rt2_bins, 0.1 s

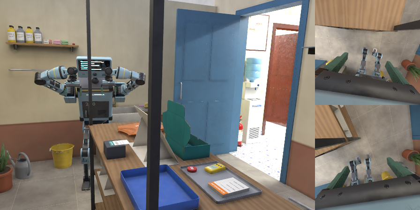R 392 -180 257, 0 0 -100, 0 -100 0, 110. L 343 126 260, 0 0 -100, 0 -100 0, 110. Base. Camera 2577 68 560, -96 22 -18, 22 97 3

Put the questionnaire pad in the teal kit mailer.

0 128 128 128 128 128 128 0 128 128 128 128 128 128 0 128 141 122
